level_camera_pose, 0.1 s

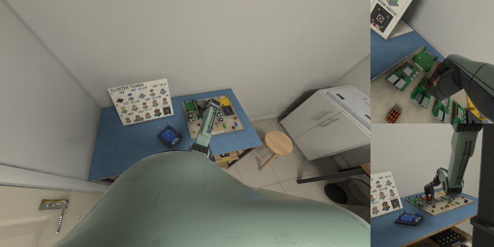R 127 829 630, 3 100 3, -30 -2 95, 4, tips 22 40 148, 21 73 150, 8 54 76, -14 52 68. Base. Camera 870, 0 85 53, 100 0 0
R532707407503600503470498595004t500500500i500500500m500500500r500500500 B500500500

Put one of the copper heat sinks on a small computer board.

R532708407503600503468498595000t501529489i505471488r500499500
